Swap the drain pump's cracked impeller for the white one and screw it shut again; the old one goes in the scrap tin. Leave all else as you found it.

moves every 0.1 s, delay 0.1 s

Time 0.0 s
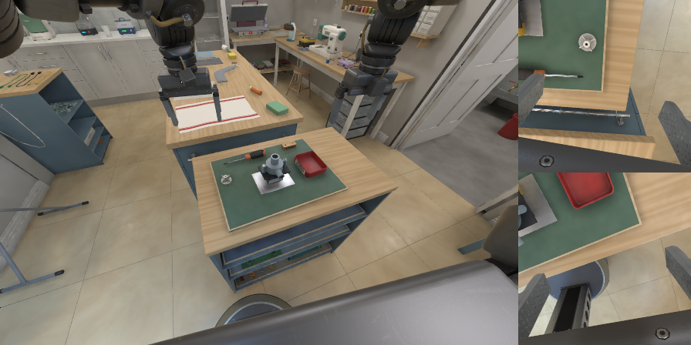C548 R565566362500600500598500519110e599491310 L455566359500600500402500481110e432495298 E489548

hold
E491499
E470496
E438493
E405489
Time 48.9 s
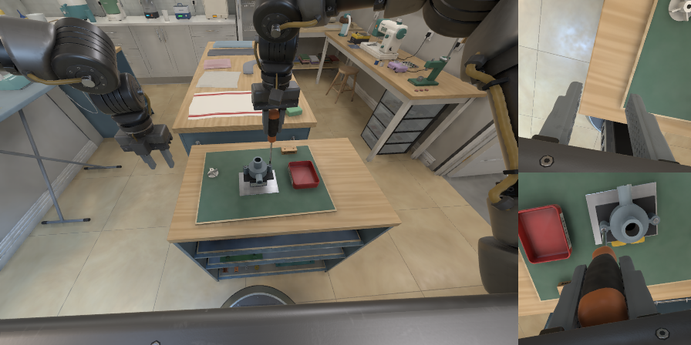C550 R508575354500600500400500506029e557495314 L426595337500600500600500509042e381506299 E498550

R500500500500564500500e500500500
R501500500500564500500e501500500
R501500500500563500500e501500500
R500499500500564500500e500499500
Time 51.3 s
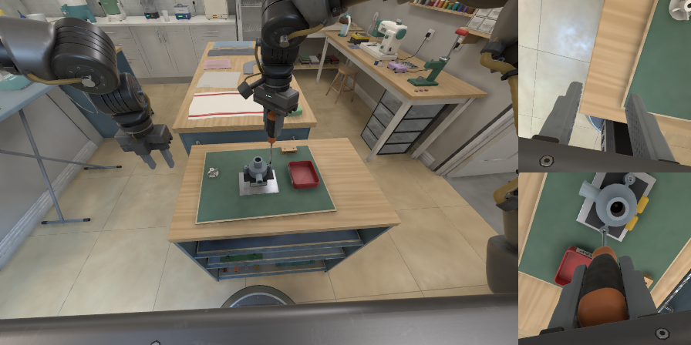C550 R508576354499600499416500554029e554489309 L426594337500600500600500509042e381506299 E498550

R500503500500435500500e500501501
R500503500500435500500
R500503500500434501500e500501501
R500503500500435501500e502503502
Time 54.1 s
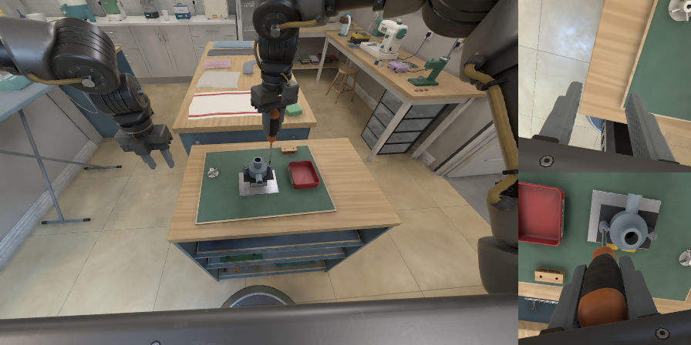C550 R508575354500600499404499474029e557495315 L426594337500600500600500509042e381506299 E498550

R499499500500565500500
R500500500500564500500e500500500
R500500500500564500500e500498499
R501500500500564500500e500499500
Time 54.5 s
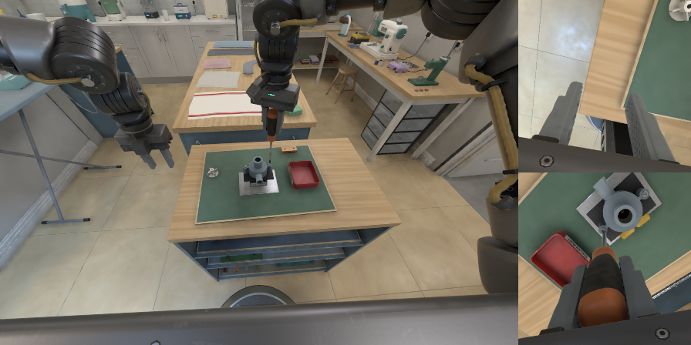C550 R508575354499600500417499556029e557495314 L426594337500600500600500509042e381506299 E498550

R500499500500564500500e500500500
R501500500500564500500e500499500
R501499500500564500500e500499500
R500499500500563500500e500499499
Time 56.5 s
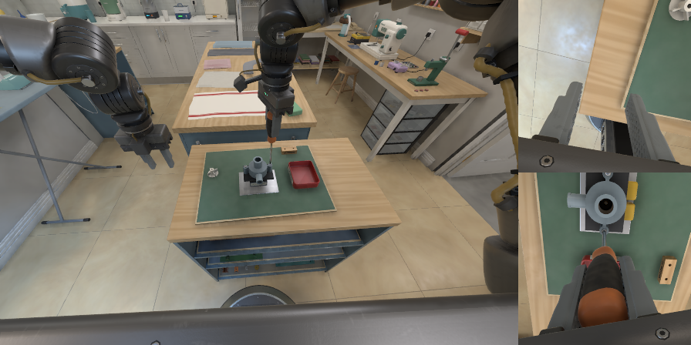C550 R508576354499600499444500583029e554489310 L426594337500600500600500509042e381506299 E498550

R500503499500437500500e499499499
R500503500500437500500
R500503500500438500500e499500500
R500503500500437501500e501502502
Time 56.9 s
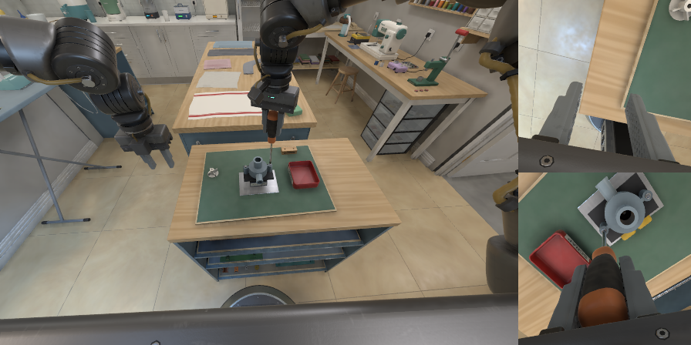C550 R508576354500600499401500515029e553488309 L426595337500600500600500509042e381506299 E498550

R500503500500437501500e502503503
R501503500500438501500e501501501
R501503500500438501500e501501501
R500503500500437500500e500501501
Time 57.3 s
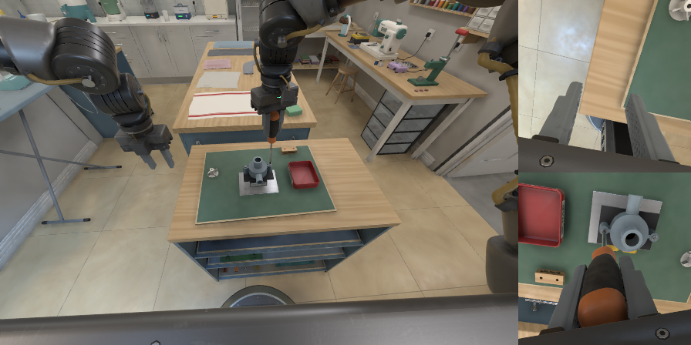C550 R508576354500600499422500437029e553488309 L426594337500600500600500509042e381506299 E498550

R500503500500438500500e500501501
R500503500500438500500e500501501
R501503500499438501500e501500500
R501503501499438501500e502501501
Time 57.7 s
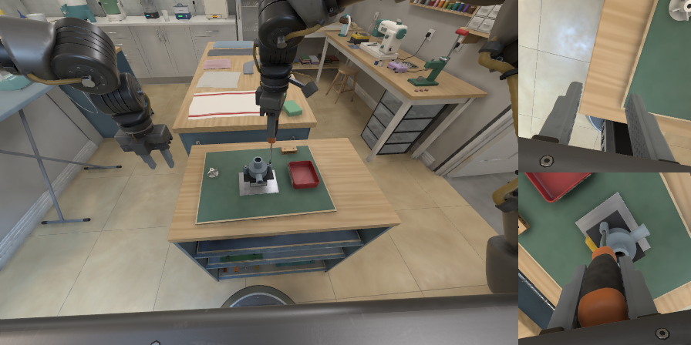C550 R508576354501600500494500400029e553488309 L426594337500600500600500509042e381506299 E498550

R501503501499437500500e503503503
R500503500500450500500
R500503500500472500500
hold
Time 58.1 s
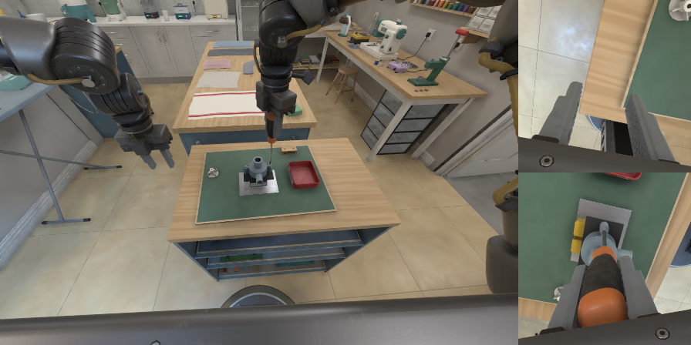C550 R508577354501600500561500421029e553488309 L426595337500600500600500509042e381506299 E498550

hold
hold
R500498500
R500494500
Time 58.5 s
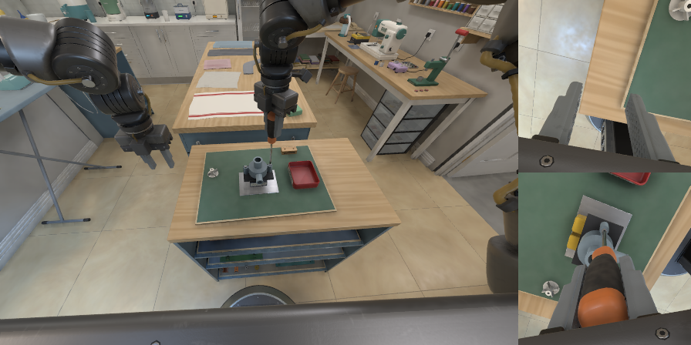C550 R508576354501600500564500423029e553488308 L426595337500600500600500509042e381506299 E498550

R500489500
R500488500500503500500
R500489499500522500500
R500491499500544500500
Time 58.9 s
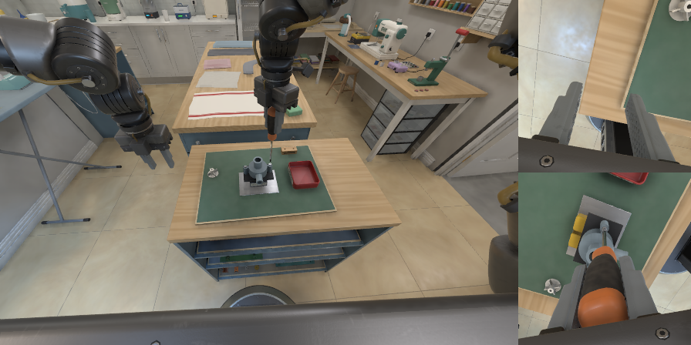C550 R508572354501600500556500417029e553487307 L426595337500600500600500509042e381506299 E498550

R500492500500557500500
R500491500500560500500
R499490500500561500500
R497488499500561500500
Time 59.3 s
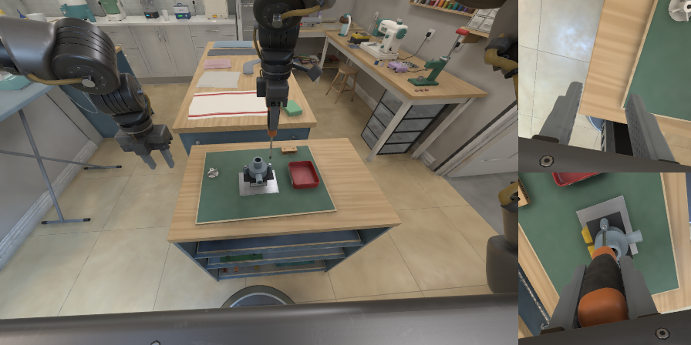C550 R508569353500600499480499402029e554489309 L426595337500600500600500509042e381506299 E498550

R493489498500561500500e493502501
R489491498500561500500e488499497
R485495498500561500500e485498496
R483497499500560500500e485501498
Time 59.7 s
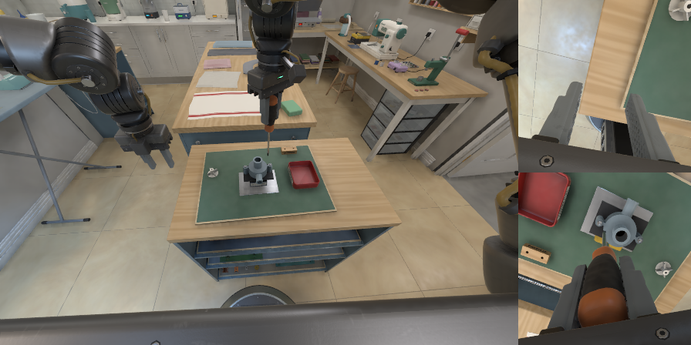C550 R504565353500600499415499448029e551489309 L426594337500600500600500509042e381506299 E498550

R483499499500560500500e485502500
R483500499500560500500e486502499
R484500498500561500500e486502499
R484500498500561500500e486503499
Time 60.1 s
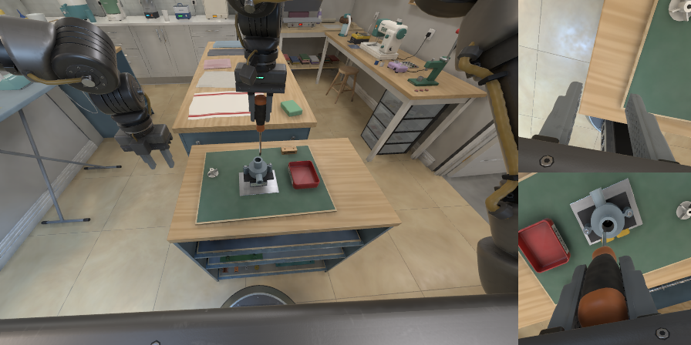C550 R497565353499600499404500527029e545490309 L426595337500600500600500509042e381506299 E498550

R483500498500561500500e485503498
R483500499500561500500e485503497
R484500499500561500500e485502497
R485500499500560500500e486503498
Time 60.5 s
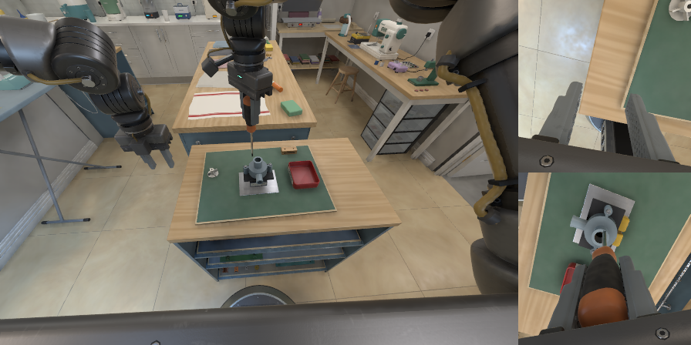C550 R491565352499600500455500589029e539492308 L426595337500600500600500509042e381506299 E498550

R487503498500560500500e488504499
R489506498500561500500e491506501
R494508499500561500500e496506503
R497509500500561500500e499506504
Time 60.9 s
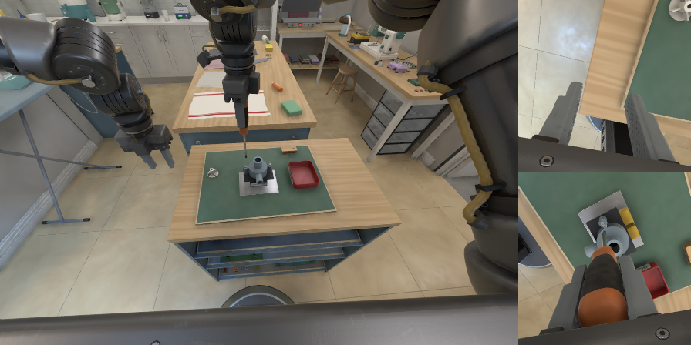C550 R487567352500600501535499594029e535494308 L426595337500600500600500509042e381506299 E498550

R500509500500561500500e501504503
R501508499500560500500e502506504
R501506499500560500500e502505504
R501504499500557500500e501507505
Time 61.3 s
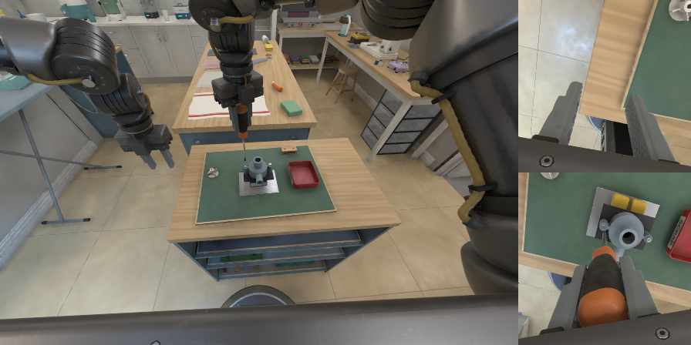C550 R486571352500600501592499538029e535496310 L426595337500600500600500509042e381506299 E498550

R500502500500538500500
R500501500500517500500
hold
hold
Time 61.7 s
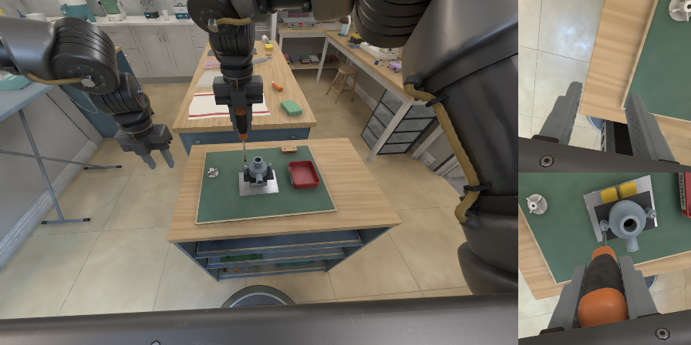C550 R486571352501600501600499505029e535497311 L426594337500600500600500509042e381506299 E498550

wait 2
R500503500
R500507499501501500500
R500509499
R501509500
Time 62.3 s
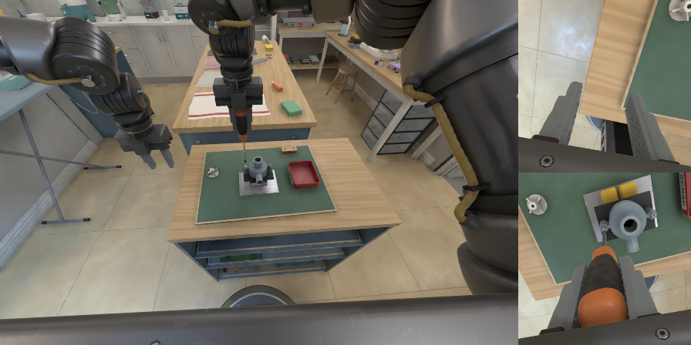C550 R486573352501600501600499505029e536498312 L426594337500600500600500509042e381506299 E498550

R501509500
R501508500
R500507500
R500507500500496500500
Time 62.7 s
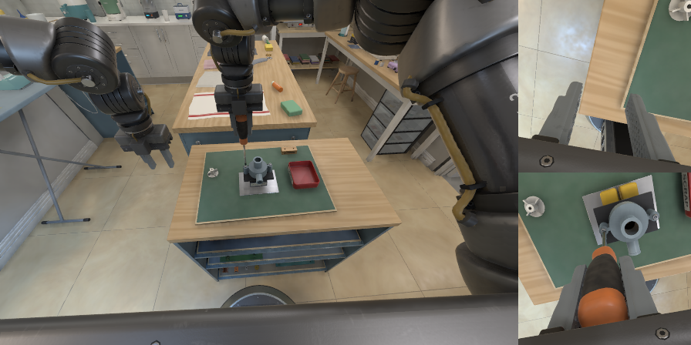C550 R487576352501600501600499505029e537500314 L426594337500600500600500509042e381506299 E498550

R500505500500476500500
R500504500500453500500e500491494
R500504501500440500500e499488492
R499503501500436499500e497487490
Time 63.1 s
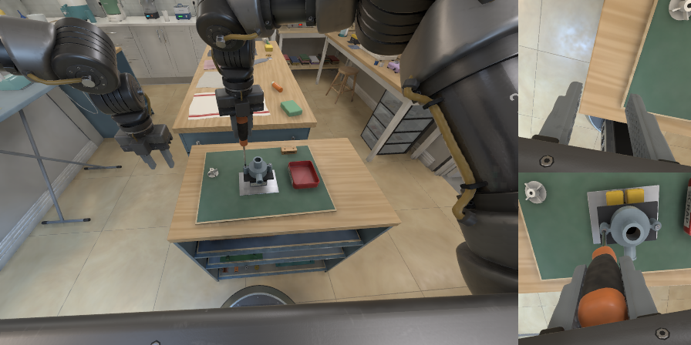C550 R486577352499600501590500543029e537497312 L426594337500600500600500509042e381506299 E498550

R499503500500436499500
R499503500500436499500
R499503500500435500500
R499503500500435500500
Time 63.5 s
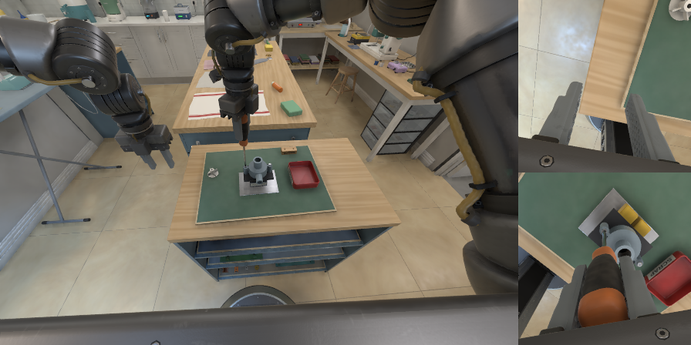C550 R486577352499600501527500596029e536493309 L426595337500600500600500509042e381506299 E498550

R499503500500436500500e497497496
R499503500500436500500e498501500
R499503500500436500500e500503501
R500503499500435500500e500502501
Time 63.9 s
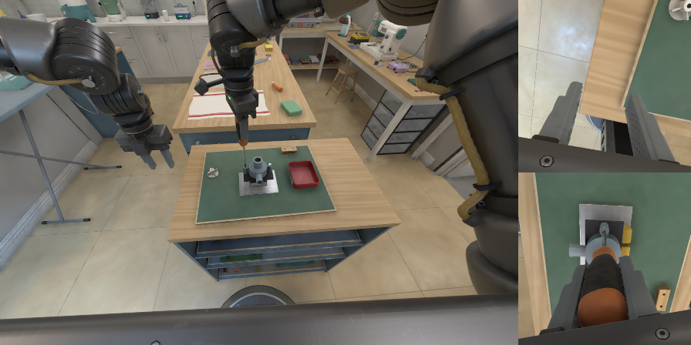C550 R486577352499600500444500583029e535492307 L426595337500600500600500509042e381506299 E498550

R500503499500436500500e500502502
R500503499500436500500e500502502
R500503500499436500500e499502501
R500503500499436500500e499501500
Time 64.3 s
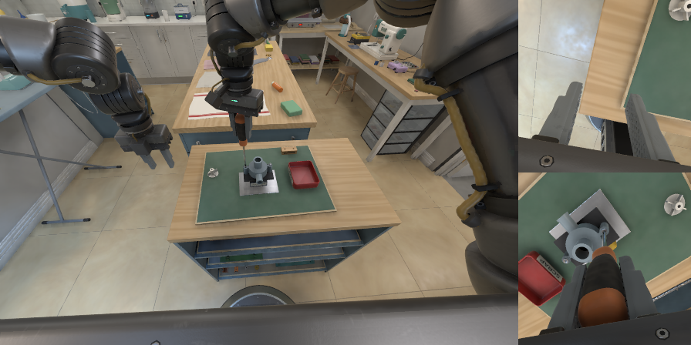C550 R486577351500600499401500512029e534493307 L426595337500600500600500509042e381506299 E498550

R501503500499436500500e499500499
R501503499500436500500e500501500
R501503499500435500500e500501501
R501503500500436500500e499501501
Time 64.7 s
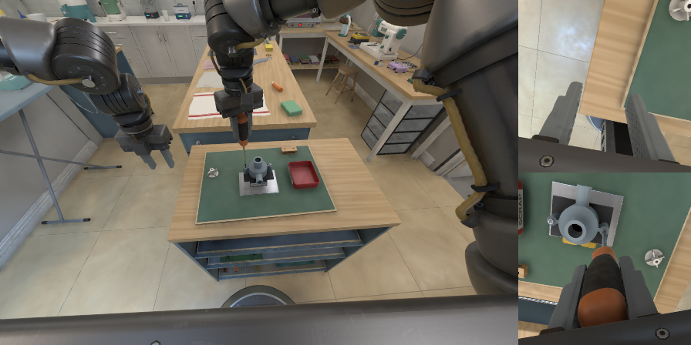C550 R486577351501600500426500433029e534492307 L426594337500600500600500509042e381506299 E498550

R501503500499436500500e499501500
R501503500499436500500e499501500
R500503500500436499500e499502501
R500503500500440499500e500503503
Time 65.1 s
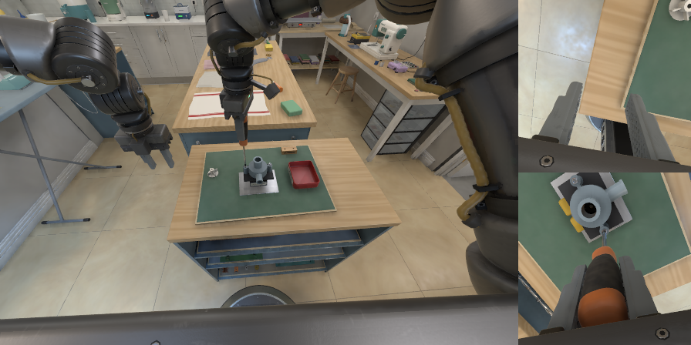C550 R486577351501600500503500400029e534492307 L426594337500600500600500509042e381506299 E498550

R500503500500460500500
R501503501499482500500
hold
hold
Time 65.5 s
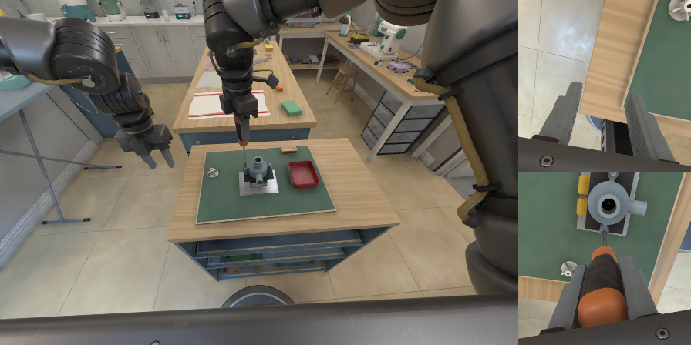C550 R486577351501600501548500412029e534492307 L426595337500600500600500509042e381506299 E498550

hold
R500499500
R500496500500504500500
R500495500500524500500
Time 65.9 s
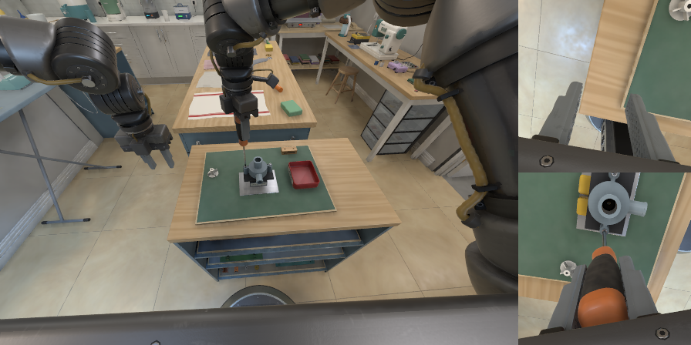C550 R486577351501600500548500412029e534492307 L426595337500600500600500509042e381506299 E498550

R500496499500546500500
R500499499500560500500
R500500500500563500500
R500500500500564500500
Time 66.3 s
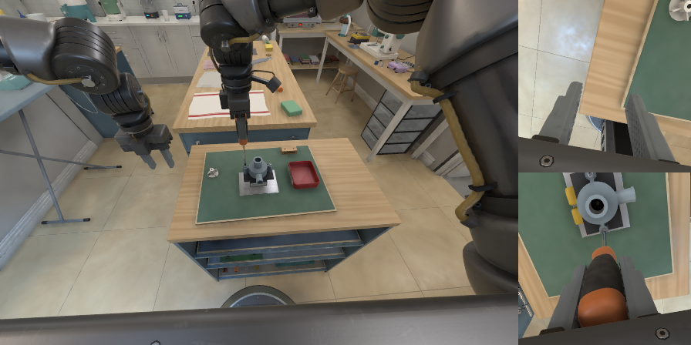C550 R486576351501600500488500401029e535496310 L426594337500600500600500509042e381506299 E498550

R499499500500564500500e501510507
R499500499500563500500e500504503
R500500499500563500500e500500501
R500500499500564500500e501500501
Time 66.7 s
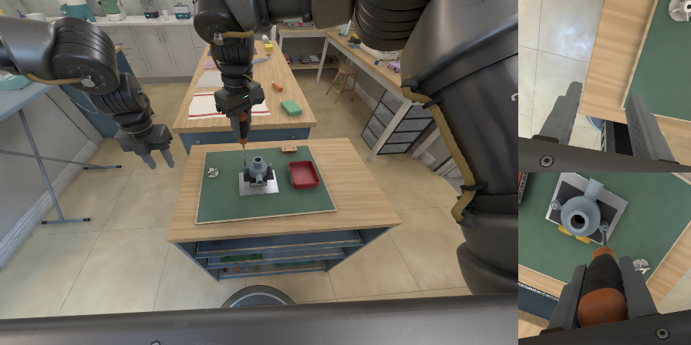C550 R486576351500600499417500445029e536498312 L426594337500600500600500509042e381506299 E498550

R500499500500564500500e501500501
R500500501500563500500e501501501
R500500501500564500500e502500501
R500500500500563500500e502500500
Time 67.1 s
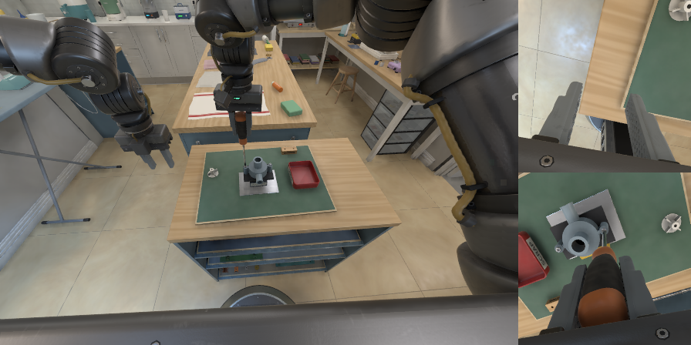C550 R486576351499600499404500527029e536499312 L426595337500600500600500509042e381506299 E498550

R500499500500564500500e502499500
R500499500500564500500e502501501
R501499500500563500500e501500501
R501500501500564500500e501500500
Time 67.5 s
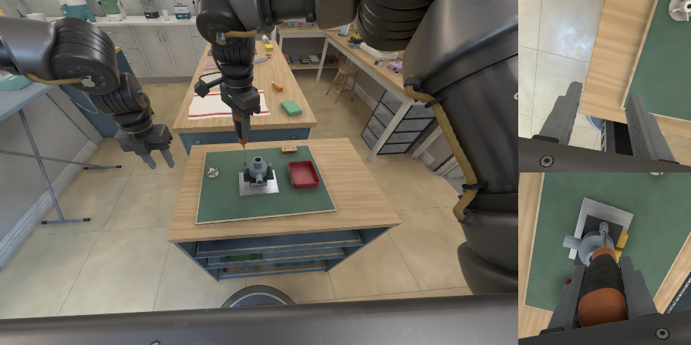C550 R486576352499600500459500591029e537499313 L426595337500600500600500509042e381506299 E498550

R501500501500563500500e500498499
R501499500500564500500e500499500
R501499499500564500500e500500500
R501500499500565500500e500501500
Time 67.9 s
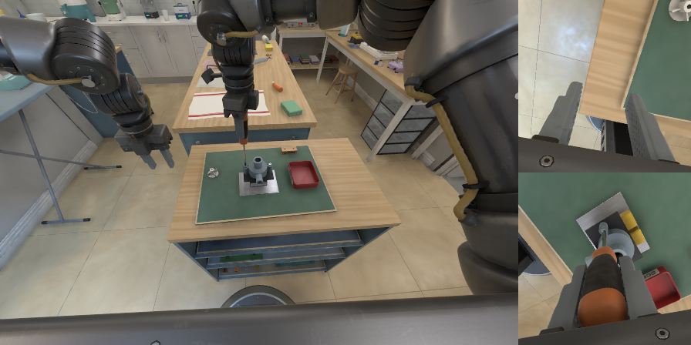C550 R486576352499600501542500591029e537498313 L426595337500600500600500509042e381506299 E498550

R501501500500560500500
R500504500500540500500
R500507500500514500500
R500506499500479500500
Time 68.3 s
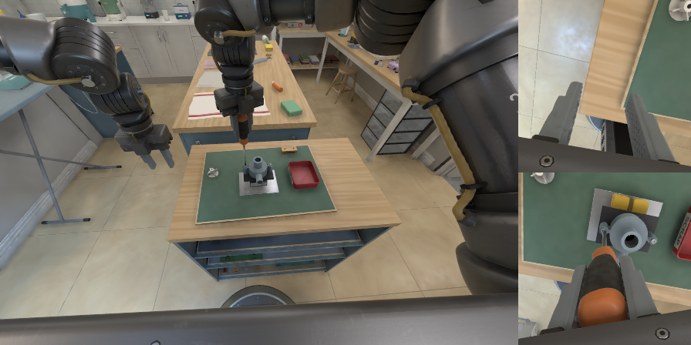C550 R486577352500600501589500545029e537501314 L426594337500600500600500509042e381506299 E498550

R500503500500453500500
R500503500500439500500
R500503500500435500500
R500503500500435500500
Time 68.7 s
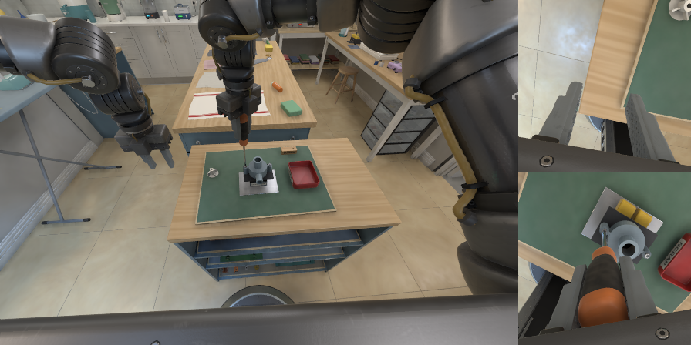C550 R486577352499600501549500587029e538497312 L426594337500600500600500509042e381506299 E498550

R499503500500435500500e495488489
R499503500500434499500
R499503500501434499500
R499503499501435500500e496495496
